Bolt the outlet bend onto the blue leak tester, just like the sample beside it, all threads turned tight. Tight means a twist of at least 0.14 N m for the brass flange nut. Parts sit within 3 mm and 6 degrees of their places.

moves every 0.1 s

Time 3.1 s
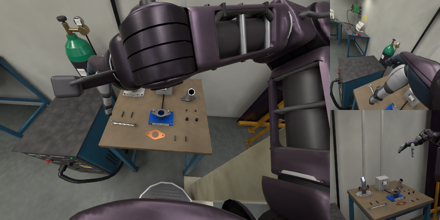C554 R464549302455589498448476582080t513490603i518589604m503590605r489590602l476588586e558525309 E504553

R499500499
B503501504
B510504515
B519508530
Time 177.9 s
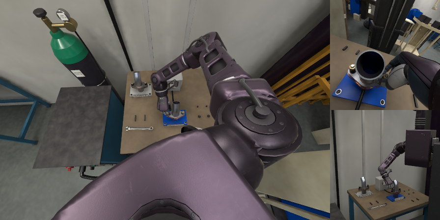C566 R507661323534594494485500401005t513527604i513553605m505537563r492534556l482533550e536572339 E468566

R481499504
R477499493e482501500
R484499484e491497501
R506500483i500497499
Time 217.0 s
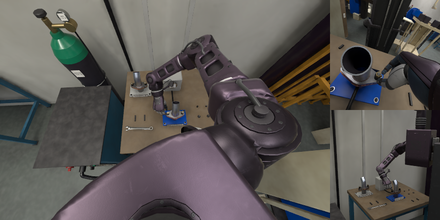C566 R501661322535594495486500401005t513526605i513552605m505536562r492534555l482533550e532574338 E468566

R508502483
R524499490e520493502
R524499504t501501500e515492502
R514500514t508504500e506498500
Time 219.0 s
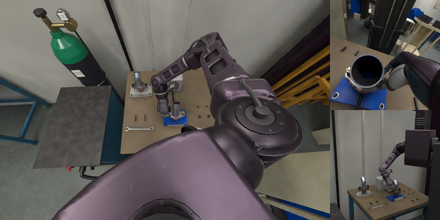C566 R508661321534594495486500401006t511525605i513552605m505536562r492534555l482533550e536573338 E468566

R492499515t506504499
R475499507t502501500i500501500
R476500493t499500500
R484502485t499499500
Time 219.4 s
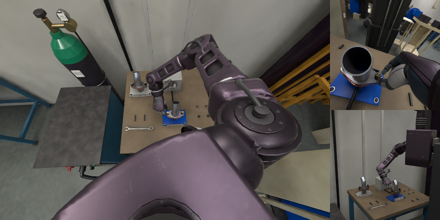C566 R501661322535594495486500401005t513527604i513552605m505536562r492534555l482533550e531574339 E468566

R507502483t499500500i499500500
R524500490e520494501
R524499504e516494501
R514500514t508504500e506498500
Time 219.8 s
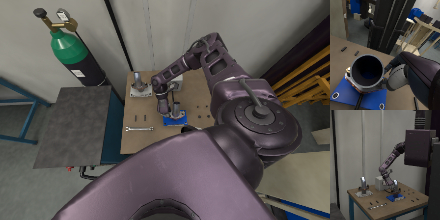C566 R508661321534594495486500401007t511525605i513553605m505536562r492534555l482533550e536573338 E468566

R492500515e490502500
R475500507t501501500
R476500493
R485499484i500494499
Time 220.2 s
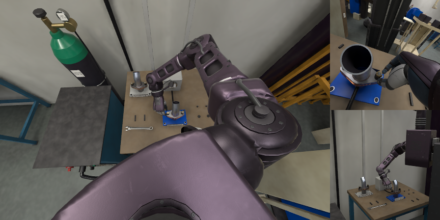C566 R501661322535594495486500401006t513527605i513554605m505536562r492534555l482533550e531574338 E468566

R508500483
R523500490
R524499504
R514500514t508504500
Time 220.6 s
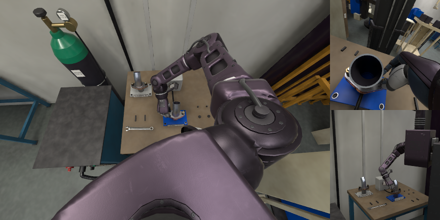C566 R507661320535594495486500401008t509523605i513552605m505536562r492534555l482533550e537573338 E468566

R492500515t506505499e489501500
R476500508t502501500e477502500
R476499493t499500500
R484499485
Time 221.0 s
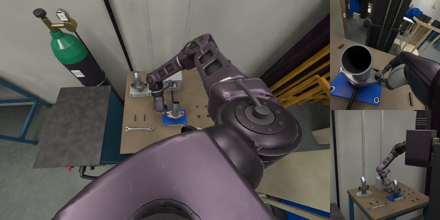C566 R501661322535594495486500401005t513527604i513553606m505536562r492534555l482533550e531574338 E468566

R508500483t499500500
R524500490
R524499504
R514500514t509504500
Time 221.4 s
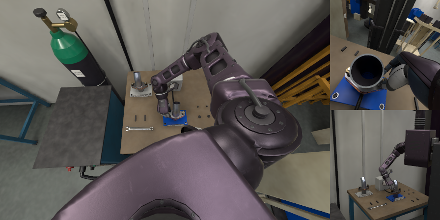C566 R508661321534594495486500401007t511524605i513552605m505536562r492534555l482533550e536573338 E468566

R492499515t506505499
R475499508t501501500
R476500493e482501500
R484499484
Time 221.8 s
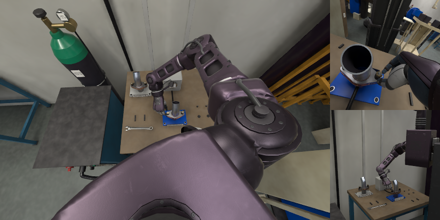C566 R501661322535594495486500401006t513526605i513553606m505536562r492534555l482533550e531574338 E468566

R508500483
R523500490
R516500500
R503500506t508504500
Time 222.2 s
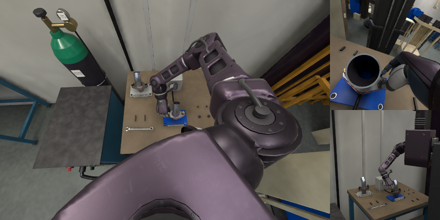C566 R506661319535594495486500401010t509522605i513552605m505536562r492534555l482533550e536573338 E468566

R494499506t506506499
R494499502t502503499
Rt500501500
Rt499500500
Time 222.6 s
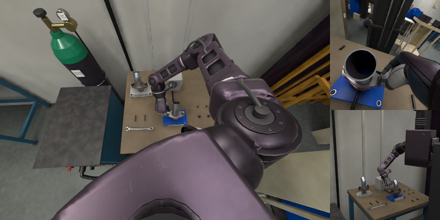C566 R504661321535594495485500401005t514527604i513552605m505536562r492534555l482533550e534573338 E468566

hold
Rt499500500
hold
R500500499
R501500500
hold
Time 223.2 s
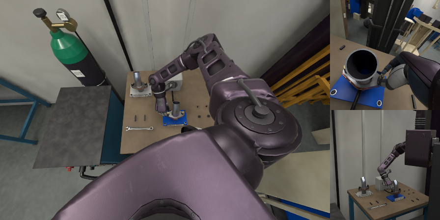C566 R504661321535594495485500401005t513526605i513552605m505536562r492534555l482533550e534574338 E468566

R500500499
hold
hold
R506500503
R510500507
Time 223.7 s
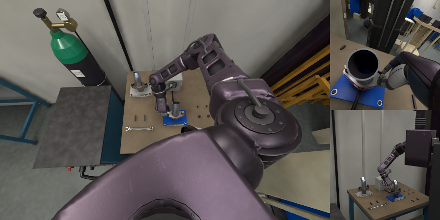C566 R505661322535594495486500401005t513526605i513553606m505536562r492534555l482533550e535574338 E468566

R498500508i500499500
R480499504
R476499492e483501500
R484499484i499493498e492497501
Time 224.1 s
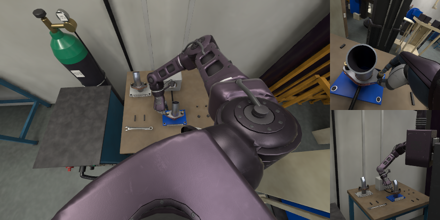C566 R501661323534594495486500401006t513526605i513555606m505536562r492534555l482533550e530574338 E468566

R507500483
R523500490i500499500
R523499504
R514500514t508504500i500501500
